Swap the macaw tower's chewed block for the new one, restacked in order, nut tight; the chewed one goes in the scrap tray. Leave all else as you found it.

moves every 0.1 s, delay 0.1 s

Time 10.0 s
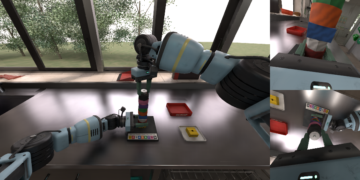C530 R509561349499600500413500451041e567525301 L517612350600500507507500400051e412586294

R500499500500546500500e499493498
R500499500500554500500 Le500497501
R500499500500555500500
R500499500500555500500
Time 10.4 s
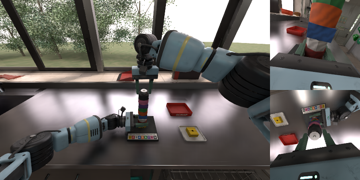C530 R509561349499600500401499515050e567522300 L517612350600500507507500400051e412585294

R500501500500555500500
R500500500501555500500
R500500500501554500500
R500500500500554500500
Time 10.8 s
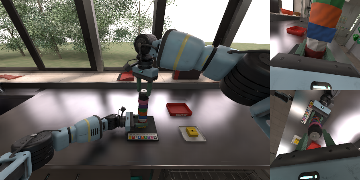C530 R509561349499600500436499577050e567521299 L517613350600500507507500400051e412586294

R500500500500555500500e499492497
R500500500500555500500
R500499499500554500500
R500501500500554500500
